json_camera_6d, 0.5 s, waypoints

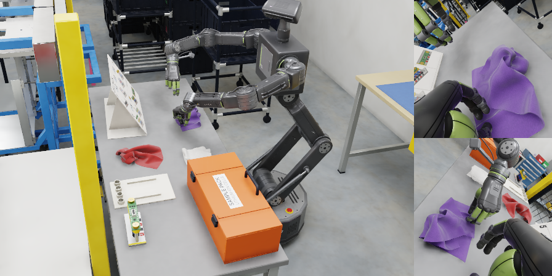R -166 -249 2441, -3 85 52, 8 52 -85, 37, tips 15 21 124, 24 73 125, 7 72 125, -10 40 66, -22 39 59. L -117 -73 2356, -4 83 56, 45 51 -73, 12, tips 16 -39 120, 23 -67 124, 6 -65 123, -10 -40 63, -21 -39 57. Base. Camera 1257, 3 -83 -55
{"right": {"position": [-0.166, -0.249, 2.441], "rotation": [0.996, -0.012, 0.084, 0.078, 0.520, -0.851], "gripper": 0.037, "thumb": [0.015, 0.021, 0.124], "index": [0.024, 0.073, 0.125], "middle": [0.007, 0.072, 0.125], "ring": [-0.010, 0.040, 0.066], "little": [-0.022, 0.039, 0.059]}, "left": {"position": [-0.117, -0.073, 2.356], "rotation": [0.892, -0.223, 0.394, 0.451, 0.511, -0.731], "gripper": 0.012, "thumb": [0.016, -0.039, 0.120], "index": [0.023, -0.067, 0.124], "middle": [0.006, -0.065, 0.123], "ring": [-0.010, -0.040, 0.063], "little": [-0.021, -0.039, 0.057]}, "base": [0.000, 0.000, 0.000]}

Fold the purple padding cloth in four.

{"right": {"position": [-0.166, -0.249, 2.441], "rotation": [0.996, -0.012, 0.084, 0.078, 0.520, -0.851], "gripper": 0.037, "thumb": [0.015, 0.021, 0.124], "index": [0.024, 0.073, 0.125], "middle": [0.007, 0.072, 0.125], "ring": [-0.010, 0.040, 0.066], "little": [-0.021, 0.039, 0.059]}, "left": {"position": [-0.117, -0.072, 2.356], "rotation": [0.892, -0.224, 0.393, 0.451, 0.510, -0.733], "gripper": 0.040, "thumb": [0.015, -0.019, 0.125], "index": [0.024, -0.076, 0.126], "middle": [0.006, -0.073, 0.125], "ring": [-0.010, -0.040, 0.065], "little": [-0.021, -0.039, 0.059]}, "base": [0.000, 0.000, 0.000]}
